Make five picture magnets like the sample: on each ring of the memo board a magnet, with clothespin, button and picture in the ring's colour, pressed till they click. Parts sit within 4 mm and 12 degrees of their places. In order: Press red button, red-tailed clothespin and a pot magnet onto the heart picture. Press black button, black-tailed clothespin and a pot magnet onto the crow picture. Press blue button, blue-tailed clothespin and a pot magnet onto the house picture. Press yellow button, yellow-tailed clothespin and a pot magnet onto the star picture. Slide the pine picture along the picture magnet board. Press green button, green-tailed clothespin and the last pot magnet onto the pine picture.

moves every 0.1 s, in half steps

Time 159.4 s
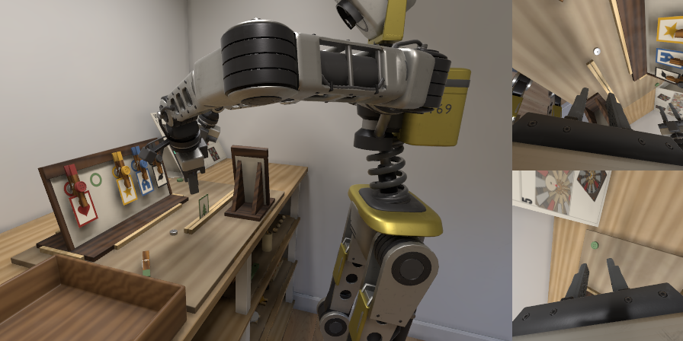C516 R441570541460589523591536520034e529512557 L462562430497588547460456580034e503495346

R447580506544482487500 L497462401499542534500
R452574508545482482500 L499462401497540533500
R458566513546482480500 L499462401497538533500
R474548516540486482500 L499462401495538534500
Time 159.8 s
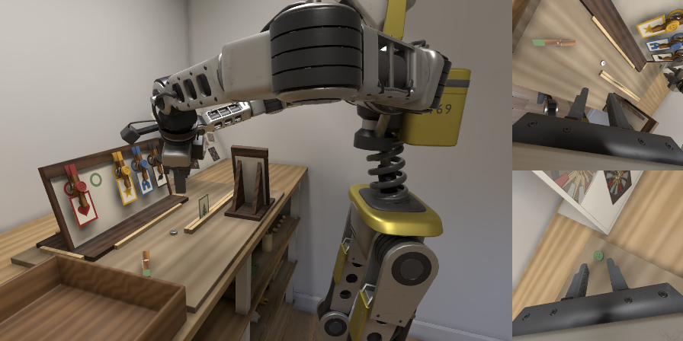C516 R430586543466582546590514542034e514519540 L462553408489587548497452587034e517495330

R486528515531490485500 L498462399495540534500
R496512512518494490500 L499462401493540534500e568498457
L497464401491540535500
L497464401490542537500
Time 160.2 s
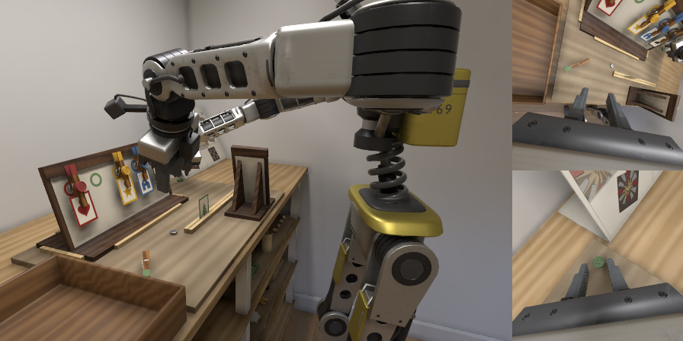C516 R428590545470577557588500547034e510521533 L461545387480585548535460585034e532495320

L498464399488544538500
L498466399486548543500
L498466403482550546500
L497472418479552550500
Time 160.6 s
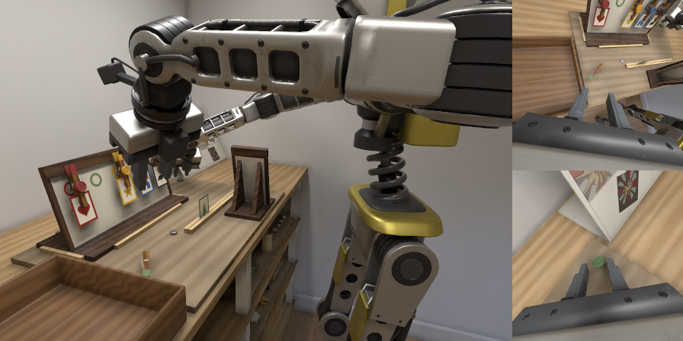C516 R428590545470577556588500547034e510521533 L461538365470582548571485569034e545497315

L496480436477552548500
L497490461479546541500
L498498482482534534500
L497502497490518519500
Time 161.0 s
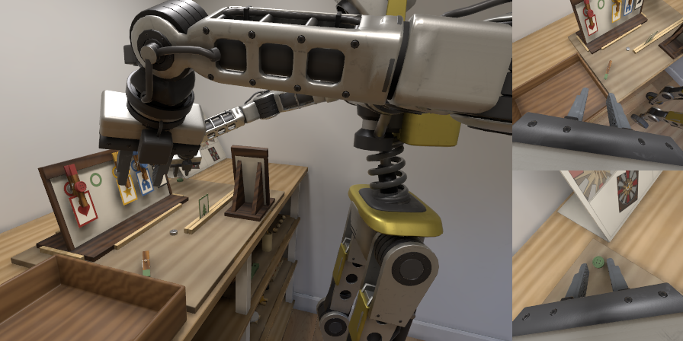C516 R428590545470577556588500547034e510521533 L460535355461579548589519542034e552498313

L498500501496506506500
L498500501
hold
R498502501
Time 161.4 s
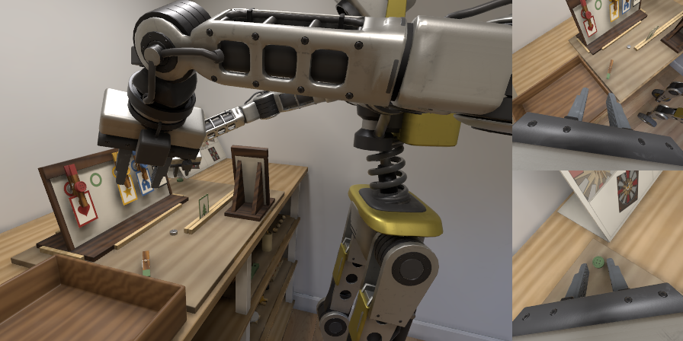C516 R428590545470577556588500547034e510521533 L460535355460578547589522539034e552498313

R496510506
R492520513
R491522516
R492520513
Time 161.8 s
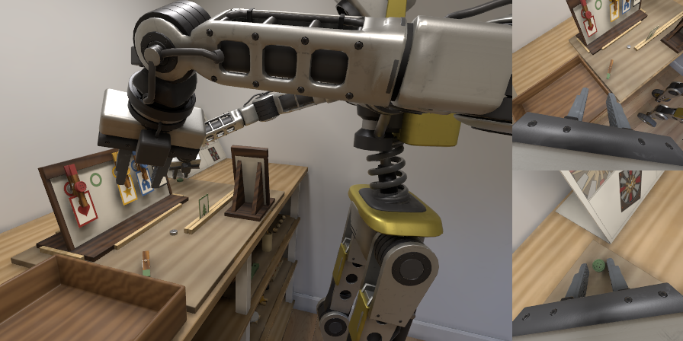C516 R427593548470577556588500547034e509523530 L460535355460578547589522539034e552498313

R494514508
R498508507
hold
hold
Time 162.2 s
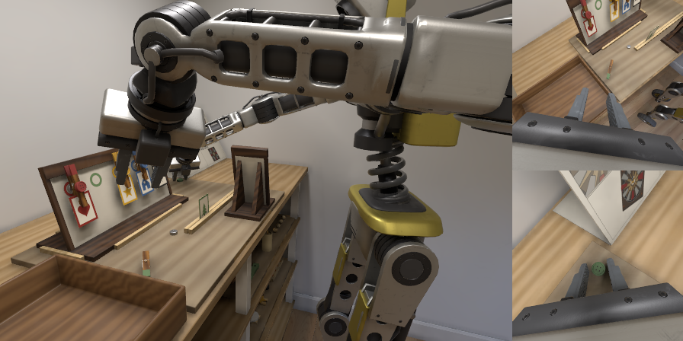C516 R426595549470577556588500547034e509525528 L460535355460578547589522539034e552498313

R498500501
hold
hold
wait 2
R500500500502500499466
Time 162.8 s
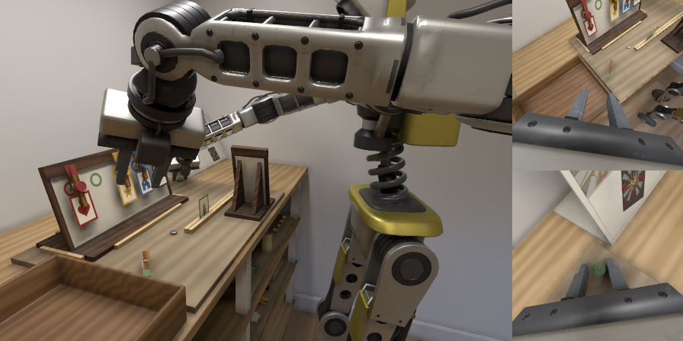C516 R426595549470577556588500547034e509525528 L460535355460578547589522539034e552498313

hold
hold
hold
R502494495
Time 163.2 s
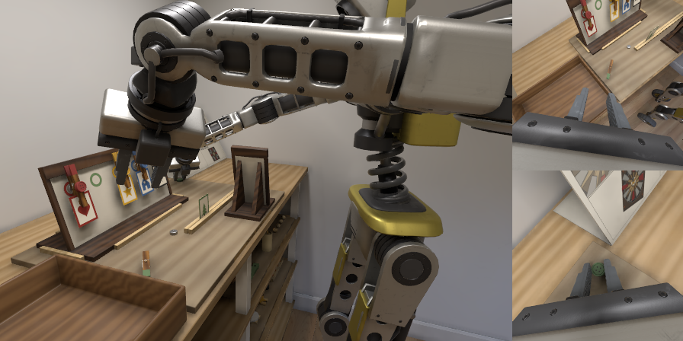C516 R426595549470576557588500547023e508525527 L460535355460578547589522539034e552498313

R508482487
R512472473498496501500e507474532
R513470459497484499500
R519474438498474494500
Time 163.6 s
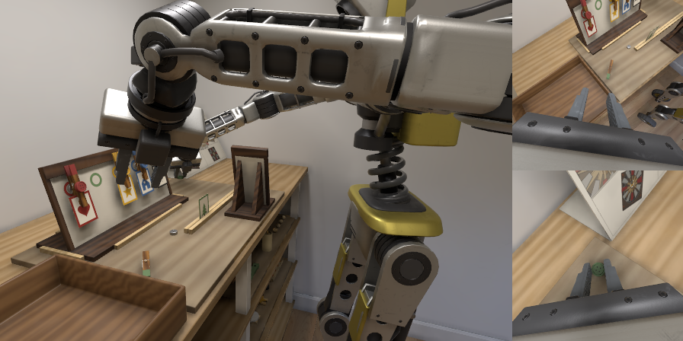C516 R428591545468577556587500550023e510520534 L460535355460578548589522539034e552498313

R524474417497466492500
R525476404495464493500
R525478398495464493500
R523482396496464495500
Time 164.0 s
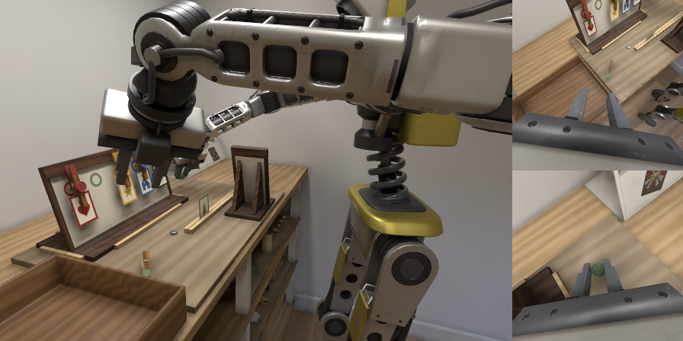C516 R434585524458580543569498572023e512517539 L460535355460578548589522539034e552498313

R523484396496464495500
R520486395496464495500e487488488
R517486392498464494500
R513488392497464492500
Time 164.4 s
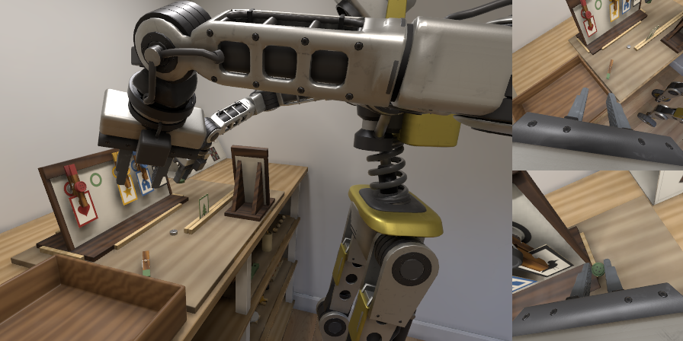C516 R438582501451582529547497588023e510515537 L460535355460578547589522539034e552499313

R506490392496462495500
R502494391497462497500
R502496391497464497500
R502498391496464499500
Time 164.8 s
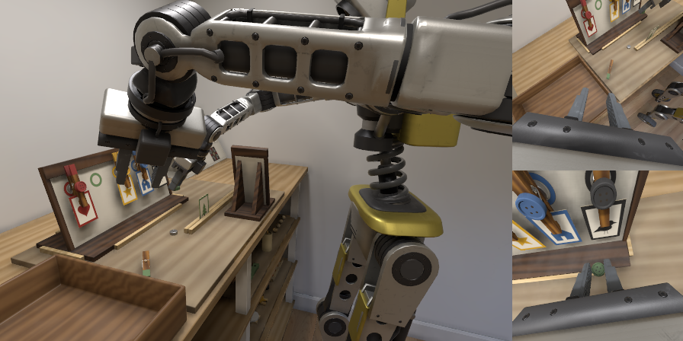C516 R439580477448584513521498598023e506515528 L460535355460578547589522539034e552499313

R502502391496462501500
R504506391497462503500e482502449
R506508390498462505500
R506506392498462505500
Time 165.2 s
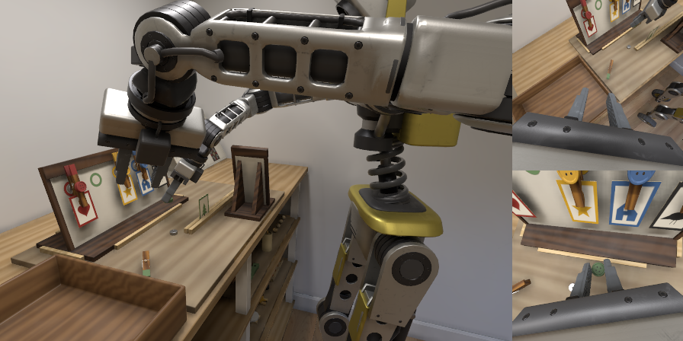C516 R439581453445583496493500600023e502516517 L460535355460578547589522539034e552498313

R506508392498464505500
R506508392498464505500
R508508391498462505500
R508508391498462505500
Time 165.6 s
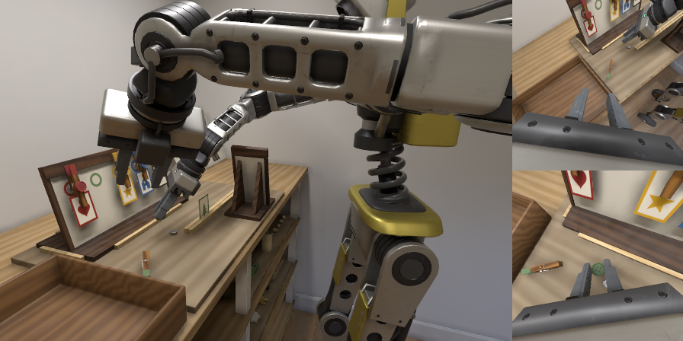C516 R441583430446581479465500594023e500518504 L460535355460578547589522539034e552498313

R508510391496462506500
R508510391496460506500
R511508392498458505500
R511508405498458505500
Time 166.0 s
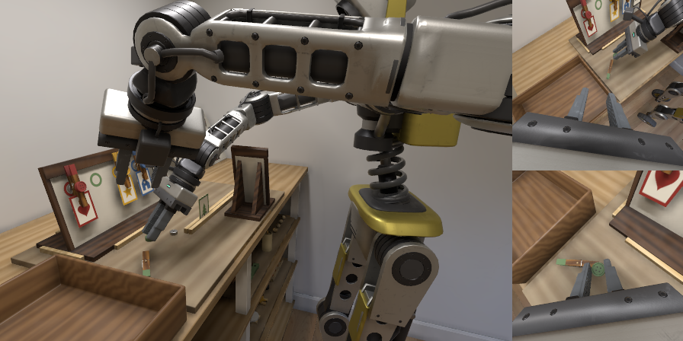C516 R443585406451579462439500579023e501521488 L460535355460578547589522539034e552498313

R508508427498462505500
R503506454498472505500
R502502480
hold
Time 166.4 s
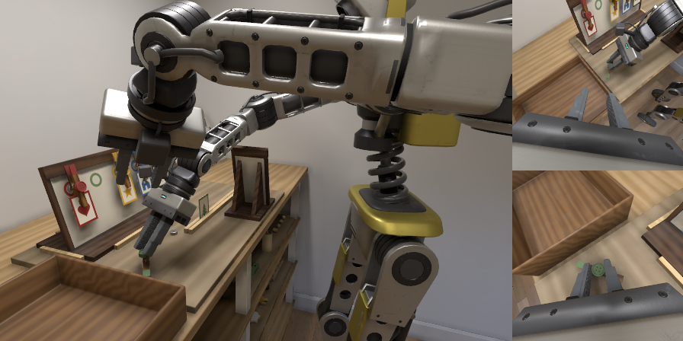C516 R444586395458577452424499565023e503523480 L460535355460578547589522539034e552498313

hold
hold
R501510502499500498500
R501518504
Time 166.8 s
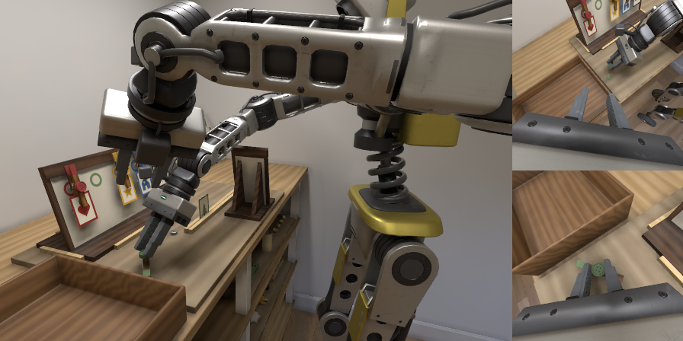C516 R444587395458577452424500565023e503523480 L460535355460578547589522539034e552498313

R503518501
R501516502
R500512500
R500508500
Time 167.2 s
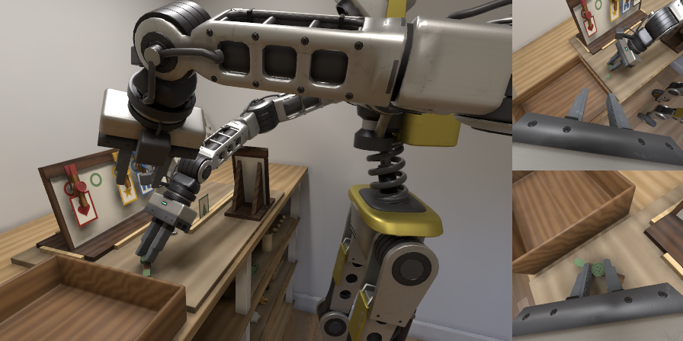C516 R444590395458577451424500565023e504525480 L460535355460578547589522539034e552498313

hold
hold
hold
R500502500500500500511 L499496504489510500500
R501500502 L496498512478518499500
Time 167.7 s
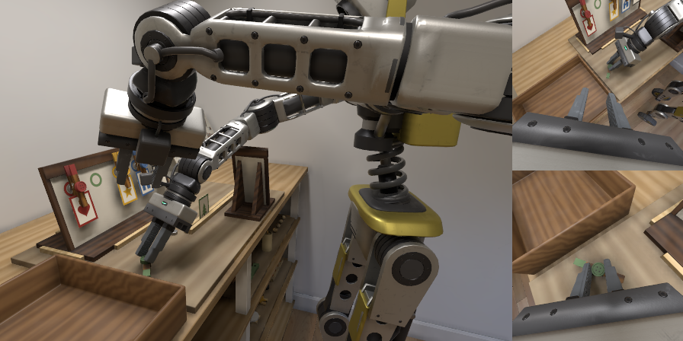C516 R444590395458577451424500565025e504526480 L460535356461580546591523536034e551498313

R508486510 L487520534471526495500
R514470521499502498500 L481546553466528495500e430484523
R514470523492514490500 L478562563468528494500
R511476524484528478500e491490539 L476566564475524496500
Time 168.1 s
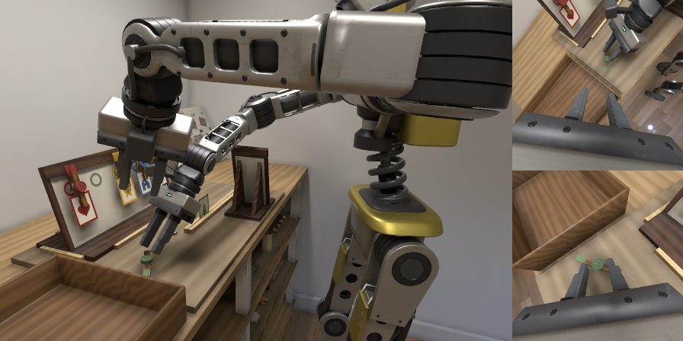C516 R446586399458577451427504568034e502523486 L456543366472590533596526511034e537496317

R512472540476542468500e491490558 L477572561479522495500
R516462564472550463500e494496585 L477570561481522494500
R519456583472550463500e502498601 L478568563481520494500
R519456589475546466500 L479570560481520494500
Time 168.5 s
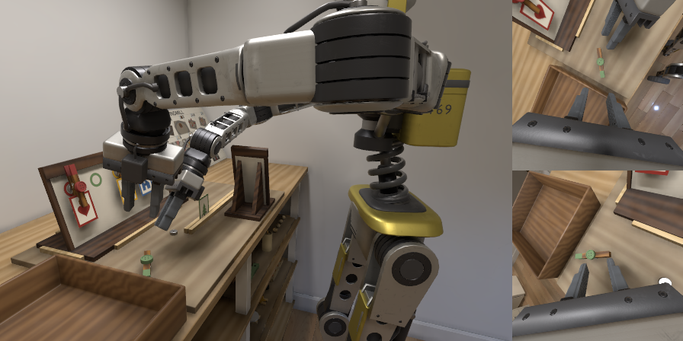C516 R450578411461577450458534585034e501522503 L451558379481595523597521492034e521496326

R517456590479540469500 L478572557481522494500
R517456591479538471500 L479574556482524491500
R517456591480536473500 L481574555481526490500
R517458591482534474500 L483574548479528488500
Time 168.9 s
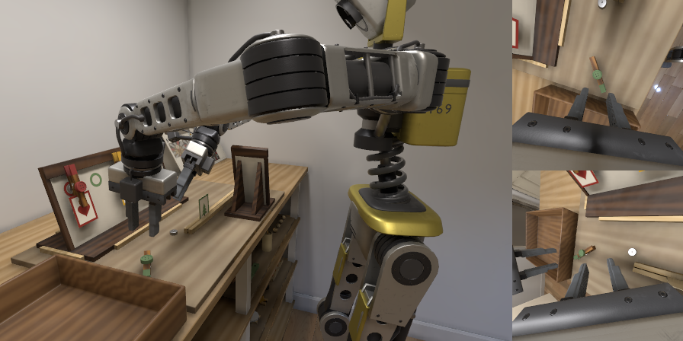C516 R454568431462577449493553585034e505520524 L447574392491599512595512472034e506501341

R517458591484532474500 L489562534479528488500
R516458594484532474500 L495546517483524489500e466516559
R516458594485532476500 L498524507491514493500
R516458592485532476500
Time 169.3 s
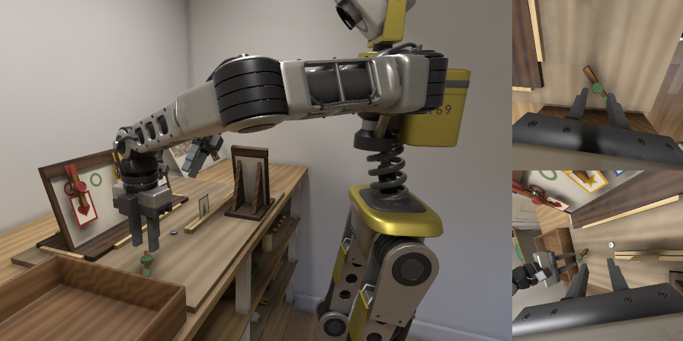C516 R457559451464578449523561576034e514517541 L445584396500600501589500455034e499505354

R516458592483532476500e550472565
R516458592482532474500
R516458592484532474500
R516460592484534474500
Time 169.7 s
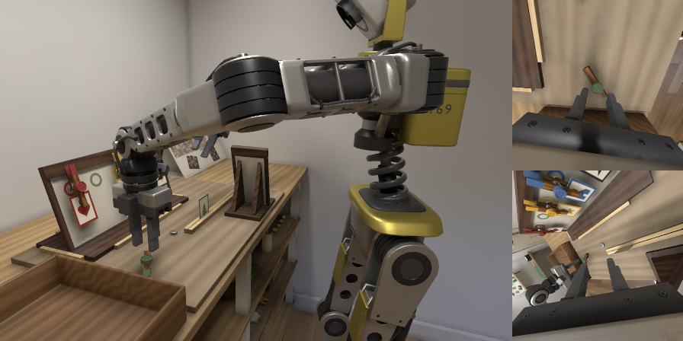C516 R461550471466578447552562559034e526512555 L445584396500600501589500455034e498505354

R516460592484536472500
R516460592483536470500
R514460593482540468500 L500500500
R516462592481546464500
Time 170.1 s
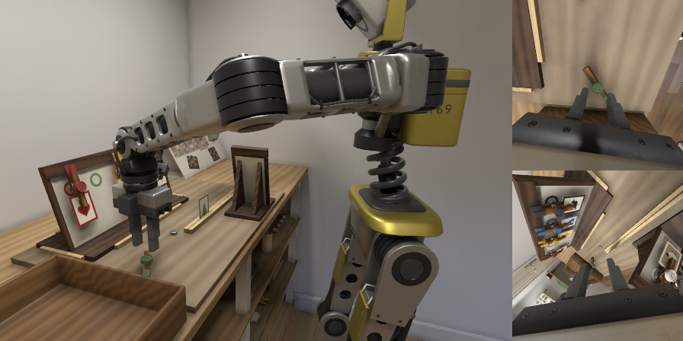C516 R465541492468578447578554532034e539508564 L445584396500600501589500455034e499505354

R515466584478550461500
R512472570477552459500
R506486542480548462500
R502496518486538471500
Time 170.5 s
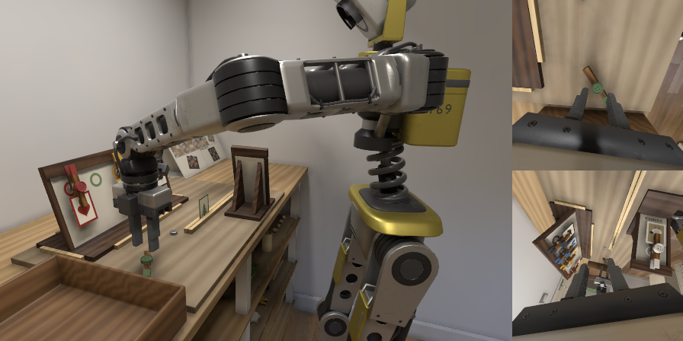C516 R467535506470578445595531492034e547505568 L445584396500600501589500455034e499505354

R500502506492520484500
hold
hold
hold
hold
